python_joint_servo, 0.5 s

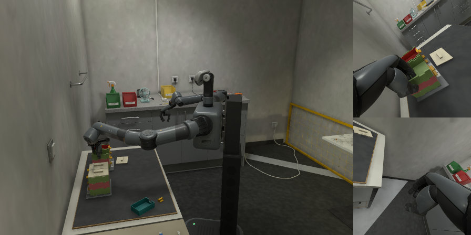R joints 116 138 -125 144 64 -59 45, 427 -411 1004, -3 1 -100, 98 -19 -3, 26, tips 17 26 123, 25 68 125, 6 68 124, -13 40 66. L joints 68 51 -53 59 113 -67 -51, 712 217 950, 1 -12 -99, -42 90 -12, 18, tips 17 -29 123, 25 -64 125, 6 -64 125, -13 -40 67. Torso joints 622. Base. Camera -81 1671 1681, 19 -94 -29, -98 -19 -1
right.servo_j([2.030, 2.404, -2.186, 2.509, 1.109, -1.025, 0.793])
right.gripper.move(0.026)
right.move_thumb(0.017, 0.026, 0.123)
right.move_index(0.025, 0.068, 0.125)
right.move_middle(0.006, 0.068, 0.124)
right.move_ring(-0.013, 0.040, 0.066)
left.servo_j([1.186, 0.889, -0.928, 1.028, 1.967, -1.166, -0.898])
left.gripper.move(0.018)
left.move_thumb(0.017, -0.029, 0.123)
left.move_index(0.025, -0.064, 0.125)
left.move_middle(0.006, -0.064, 0.125)
left.move_ring(-0.013, -0.040, 0.067)
torso.move(0.622)
base.move(0.000, 0.000, 0.000)

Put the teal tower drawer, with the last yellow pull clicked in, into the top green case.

right.servo_j([2.005, 2.347, -2.154, 2.496, 1.103, -1.062, 0.839])
right.move_index(0.025, 0.068, 0.124)
right.move_ring(-0.013, 0.041, 0.066)
left.gripper.move(0.019)
left.move_middle(0.006, -0.065, 0.124)
